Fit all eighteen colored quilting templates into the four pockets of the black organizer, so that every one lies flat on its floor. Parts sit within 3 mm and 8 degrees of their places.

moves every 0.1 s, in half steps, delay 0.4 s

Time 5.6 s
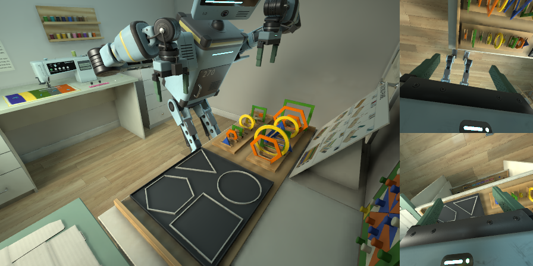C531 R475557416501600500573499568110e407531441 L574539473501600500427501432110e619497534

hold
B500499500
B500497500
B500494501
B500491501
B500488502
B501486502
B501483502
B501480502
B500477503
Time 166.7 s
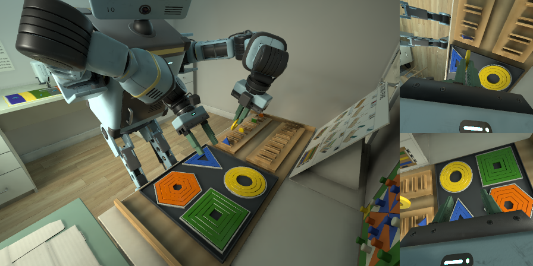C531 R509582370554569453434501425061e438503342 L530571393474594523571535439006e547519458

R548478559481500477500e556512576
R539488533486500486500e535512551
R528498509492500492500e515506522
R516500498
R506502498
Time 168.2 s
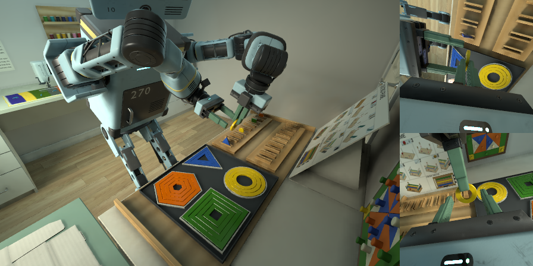C531 R529573394571534438434500425061e467507372 L530571393474594522571534439006e547519458

R500500500500500500482
hold
hold
hold
hold
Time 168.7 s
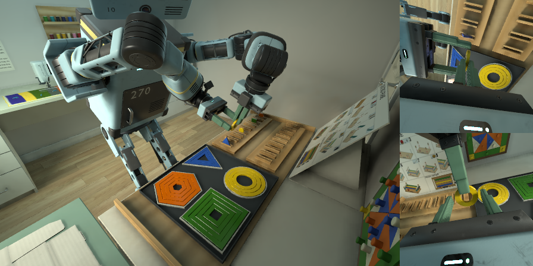C531 R531574392571534438434500425059e467508371 L530571393474594522571534439006e547519458

hold
L500500500500500500514
hold
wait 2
R498500500 L500498500
R494506498502500502500 L504490498500502500500
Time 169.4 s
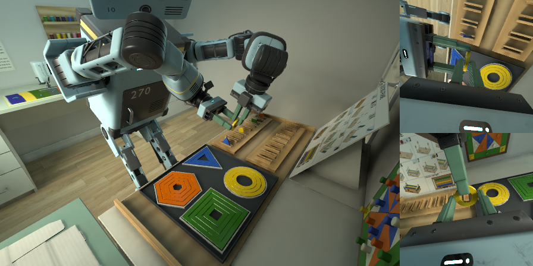C531 R531574392571534438434500425049e467508371 L530571393474594522571534439020e547519458

R488514490506500506500 L508484502498508500500
R475524475514500514500 L514490514494522500500
R459532459521500525500e460486445 L519504531490538500500
R448536444527500533500e438484422 L523524549488554500500
R444536438531500539500e422488412 L522540561484566498500
R444536436533500541500e416490418 L522548563482570497500
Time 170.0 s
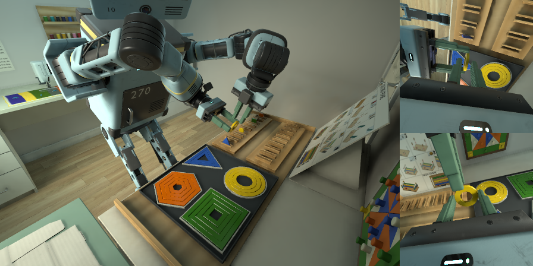C531 R529576390570538439434500425049e467508370 L531569393475594522568533435020e547518458

R456534439535500541500e422492434 L522548563484572498500
R484534446535502541500 L524546563484572498500
R513532454533502539500 L522546563484570500500
R543532463531500537500 L522546561484568500500
R561528468531500537500 L522542557484566500500e516516576
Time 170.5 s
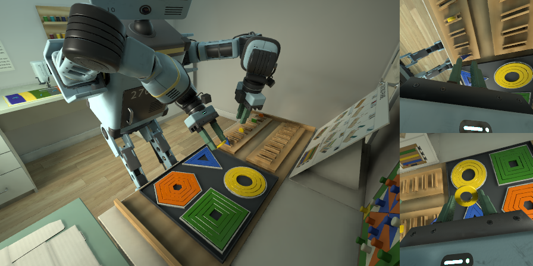C531 R516586375552573455435500424049e450505350 L537578407489598519523521405020e555521472

R561526474529500533500 L519538551486558500500
R557522478525498529500 L515532544488550500500
R551524477521498527500 L511528538490544500500
R545528481519500523500 L509522528492534498500
R532530487514500516500 L505514518494522498500
